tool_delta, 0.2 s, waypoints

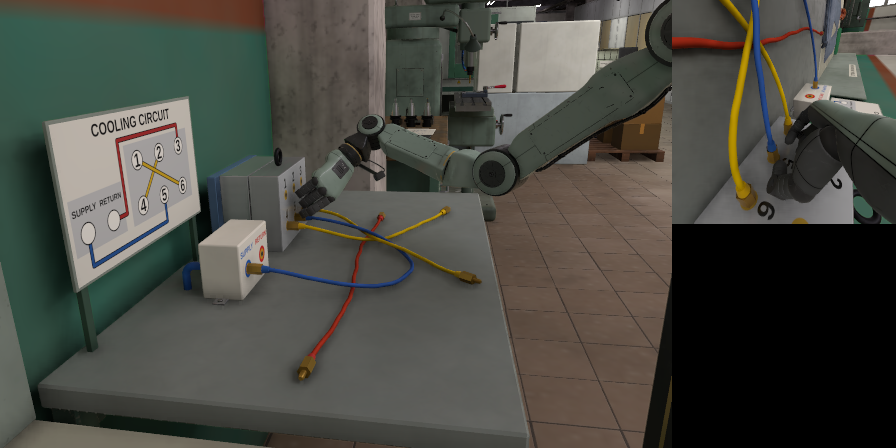R -95 366 1289, -75 62 22, -17 15 -98, 19, tips 24 29 129, 23 83 130, 8 53 82, -13 50 72. Base. Camera 1277, -1 30 95, 100 3 0

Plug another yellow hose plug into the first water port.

R494497471500501500509t498494500i499505499m499500507r500499506 B500500500
